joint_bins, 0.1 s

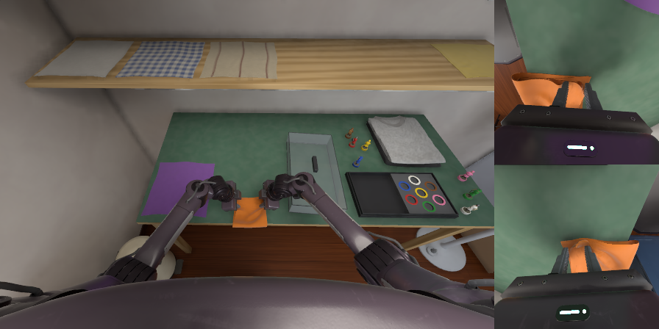R joints 21 15 -36 64 -46 -43 -16, 497 -65 26, 16 29 -94, -99 0 -17, 30. L joints 13 7 -24 66 -37 -52 -29, 494 44 26, 18 -28 -94, 98 5 17, 30. Torso joints 901. Base. Head 0 54. Camera 129 0 821, 58 0 -82, 0 -100 0

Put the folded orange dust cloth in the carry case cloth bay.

127 130 131 137 121 123 134 71 126 128 132 137 122 122 132 71 128 128 128 128 128 128
